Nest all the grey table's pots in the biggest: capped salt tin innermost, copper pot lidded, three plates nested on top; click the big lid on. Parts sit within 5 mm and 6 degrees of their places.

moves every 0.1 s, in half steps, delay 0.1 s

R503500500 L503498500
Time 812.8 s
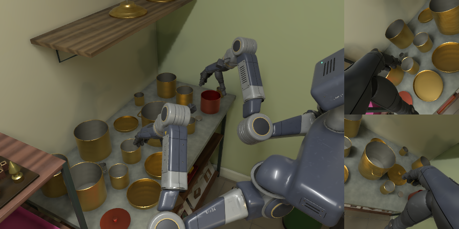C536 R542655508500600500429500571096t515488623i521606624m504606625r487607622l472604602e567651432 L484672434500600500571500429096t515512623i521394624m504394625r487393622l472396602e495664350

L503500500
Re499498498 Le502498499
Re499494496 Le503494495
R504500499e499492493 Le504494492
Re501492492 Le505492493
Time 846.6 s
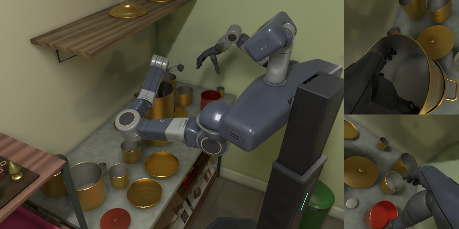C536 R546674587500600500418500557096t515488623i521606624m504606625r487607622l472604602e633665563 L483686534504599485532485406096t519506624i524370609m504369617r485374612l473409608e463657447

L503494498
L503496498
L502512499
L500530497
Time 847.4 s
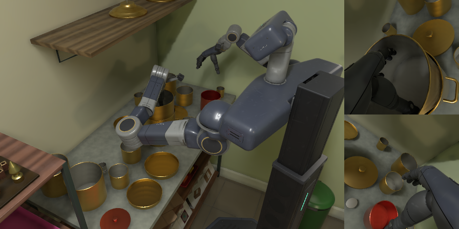C536 R546674587500600500418500557096t515488623i521606624m504606625r487607622l472604602e633665563 L483701534504599485532485406096t519506624i524370609m504369617r485374612l473409608e464665444

L502570499e507538489
L500566497e508536491
L500556497e508532491
L500544497e506522495
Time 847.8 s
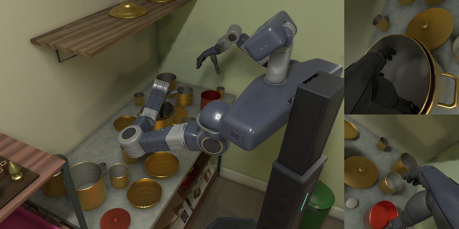C536 R546674587500600500418500557096t515488623i521606624m504606625r487607622l472604602e633665563 L483717534504599485532485406096t519506624i524370609m504368617r485374612l473409608e466673442

L500532497
L500520497501500502500
L502506499
hold
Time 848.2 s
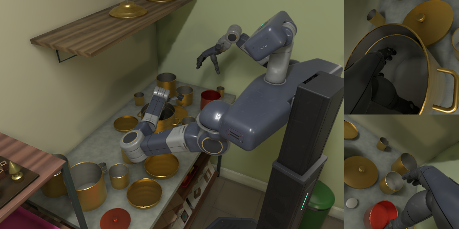C536 R546674587500600500418500557096t515488623i521606624m504606625r487607622l472604602e633665563 L483723534504599485532485406096t519506624i524370609m504369617r485374612l473409608e467676441

hold
L500494503t496495500i498526513m500534508r502528510l500505501
L498494504t496491500i497544516m500537508r502531510
L498496501t496488501
L500498500t499489500i498523504m500514501r501516501
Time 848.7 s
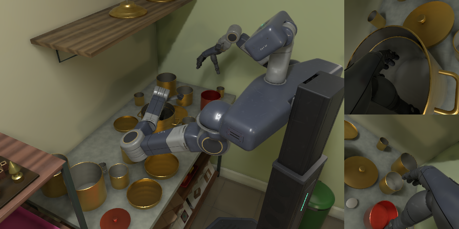C536 R547674587500600500418500557096t515488623i521606624m504606625r487607622l472604602e633665563 L483722535503599486532485406085t516501624i522402624m504400625r487400621l473414610e467676442

L500478497t500492500m500513501r501512500
L502452493t500497500i500504500m500502500l500499500
L502424493t501480499i500514499m500507500r500505500
L502402493t500501500i500501500m500501500e488448514
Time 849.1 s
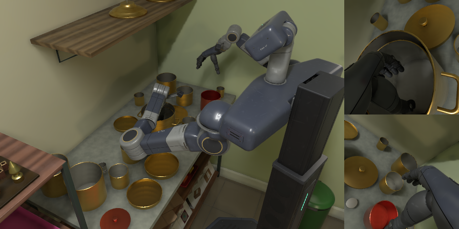C536 R546674587500600500418500557096t515488623i521606624m504606625r487607622l472604602e633665563 L483715534503599486532485406063t515492625i521417625m504411625r488414621l473413609e465672443

L502394493t500486498i500505499m500508499e488440514
L494400489t499508500i500493500m500502500e492444512
L465430472500492500500e488464482
L436464451500484500500
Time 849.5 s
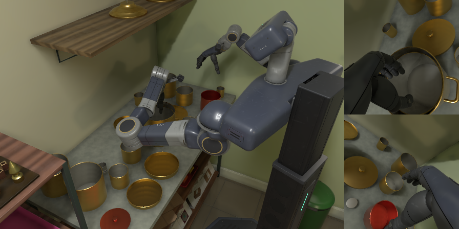C536 R547674587500600500418500557096t515488623i521606624m504606625r487607622l472604602e633665563 L482693533503599486532486406052t515485624i521419625m504417625r487415621l473413609e463661443

L420490438500480500500t500503500
L415502435503480500500
L415508435503480500500e494512428
L416508436501480502500e497506436
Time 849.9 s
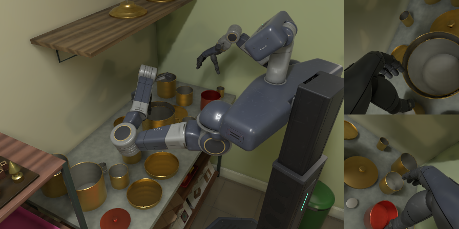C536 R546674587500600500418500557096t515488623i521606624m504606625r487607622l472604602e633665563 L464692520505599488546487412059t515490625i521416625m504416625r487415621l473413609e460663427

L416508436501480502500e501508443
L416508436501480502500e503508446
L416508436501480502500
L416508436501480502500
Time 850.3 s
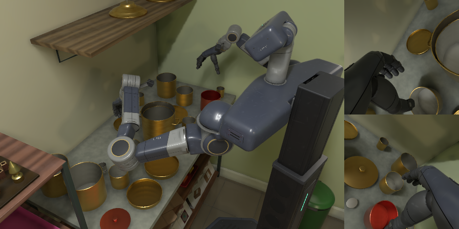C536 R546674587500600500418500557096t515488623i521606624m504606625r487607622l472604602e633665563 L445694506506599490559488420059t515490625i521416625m504416625r487415621l473413609e461665414

L416508436501480502500
L417506438501480502500e507502467
L417508438501480502500e506498469
L416508436501480502500e506498475
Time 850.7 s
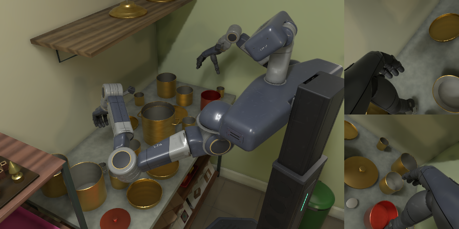C536 R546674587500600500418500557096t515488623i521606624m504606625r487607622l472604602e633665563 L426696493507599492571489430059t515490625i521416625m504416625r487415621l473413609e463666406

L416508436501480502500e505500481
L417506438501480502500e503498488
L417506438501480502500e501496492
L417506438501480504500e499494496
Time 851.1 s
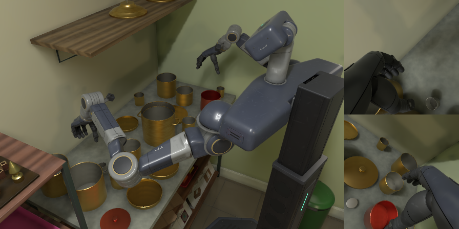C536 R546674587500600500418500557096t515488623i521606624m504606625r487607622l472604602e633665563 L407698479508599494581490442059t515490625i521416625m504416625r487415621l473413609e464666402

L417506438501480504500e498494501
L417506438501480502500e496492511
L417508438501480502500e494486515
L421508440501480502500
